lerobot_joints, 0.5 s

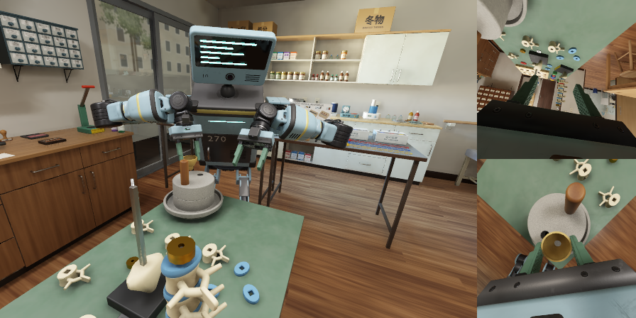R joints 125 43 -76 132 -96 89 56, 436 -119 181, 30 19 -94, 53 -85 0, 52. L joints 117 40 -73 125 -132 78 -118, 562 88 217, 73 -29 -62, 38 92 1, 70. Torso joints 304. Base. Camera 1183 54 449, -94 1 -33, -1 100 4
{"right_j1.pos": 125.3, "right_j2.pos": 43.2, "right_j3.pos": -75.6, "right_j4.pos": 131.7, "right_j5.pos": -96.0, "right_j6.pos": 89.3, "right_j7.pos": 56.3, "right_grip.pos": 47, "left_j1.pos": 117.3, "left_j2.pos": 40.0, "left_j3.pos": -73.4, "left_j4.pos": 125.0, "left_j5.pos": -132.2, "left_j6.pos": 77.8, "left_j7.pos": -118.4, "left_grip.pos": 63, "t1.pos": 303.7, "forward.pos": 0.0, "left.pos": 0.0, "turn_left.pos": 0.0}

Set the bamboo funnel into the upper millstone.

{"right_j1.pos": 125.2, "right_j2.pos": 41.4, "right_j3.pos": -76.0, "right_j4.pos": 130.8, "right_j5.pos": -96.7, "right_j6.pos": 89.4, "right_j7.pos": 56.8, "right_grip.pos": 38, "left_j1.pos": 117.2, "left_j2.pos": 40.0, "left_j3.pos": -73.4, "left_j4.pos": 125.0, "left_j5.pos": -132.2, "left_j6.pos": 77.7, "left_j7.pos": -118.4, "left_grip.pos": 63, "t1.pos": 303.7, "forward.pos": 0.0, "left.pos": 0.0, "turn_left.pos": 0.0}
